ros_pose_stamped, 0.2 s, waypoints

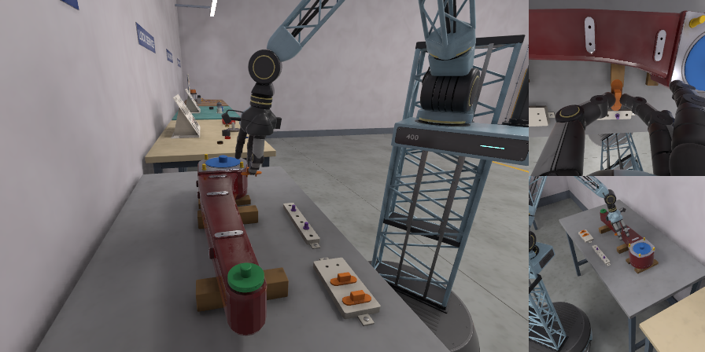R 591 -389 197, 3 -15 -99, -60 -79 10, 5, tips 0 -14 175, 30 96 176, 0 14 177, -30 94 176. Camera 1149 125 441, -72 -60 -34, -64 76 1
pose: {position: {x: 0.5912, y: -0.3894, z: 0.1970}, orientation: {x: 0.945, y: -0.317, z: 0.038, w: 0.068}}
gripper: {position: 0.0053}
thumb: {thumb_x: 0.0000, thumb_y: -0.0142, thumb_z: 0.1749}
index: {index_x: 0.0303, index_y: 0.0959, index_z: 0.1760}
middle: {middle_x: 0.0000, middle_y: 0.0144, middle_z: 0.1770}
ring: {ring_x: -0.0303, ring_y: 0.0944, ring_z: 0.1762}

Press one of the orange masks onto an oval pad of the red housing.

pose: {position: {x: 0.5846, y: -0.4421, z: 0.1989}, orientation: {x: 0.945, y: -0.317, z: 0.039, w: 0.070}}
gripper: {position: 0.0000}
thumb: {thumb_x: 0.0000, thumb_y: 0.0064, thumb_z: 0.1639}
index: {index_x: 0.0303, index_y: 0.0956, index_z: 0.1762}
middle: {middle_x: 0.0000, middle_y: -0.0179, middle_z: 0.1596}
ring: {ring_x: -0.0303, ring_y: 0.0943, ring_z: 0.1762}
